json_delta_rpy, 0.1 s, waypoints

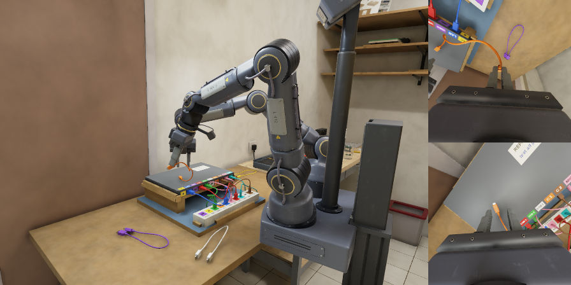R 581 82 190, 16 -20 -97, -79 -62 0, 35. L 441 300 276, 35 13 -93, -35 94 0, 8. Base. Camera -185 984 543, 54 -81 -21, -83 -56 2

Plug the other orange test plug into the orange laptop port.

{"right": {"position": {"x": 6.2, "y": 7.8, "z": -43.4}, "rotation": {"roll": -0.2, "pitch": 0.2, "yaw": 16.5}, "grip": 0.27}, "left": {"position": {"x": 0.1, "y": -0.1, "z": 0.0}, "grip": 0.00}, "base": {"forward": 0.1, "left": -0.1, "turn_left": 0.0}}
